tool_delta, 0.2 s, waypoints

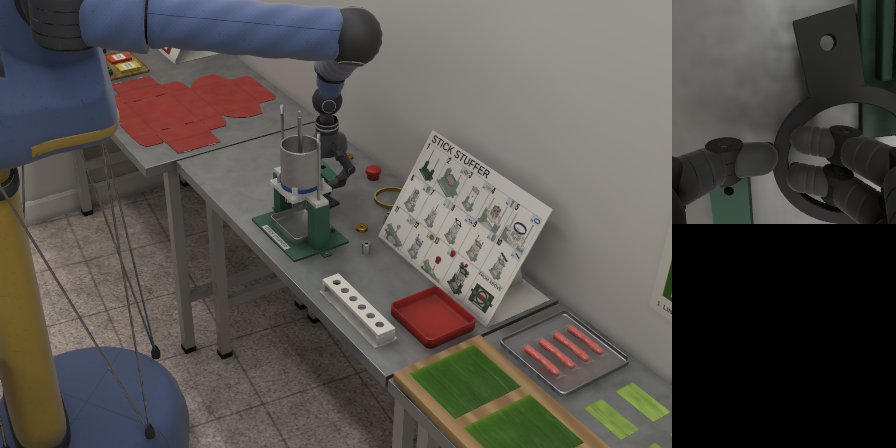R -12 1304 2121, 0 100 0, -93 0 -38, 7, tips 0 -16 157, 15 14 160, -15 13 159. Base. Camera 1330, 1 56 83, 100 -1 0

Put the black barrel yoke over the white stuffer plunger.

R500500487500500501493t500515491i500486491m500489493 B500500500
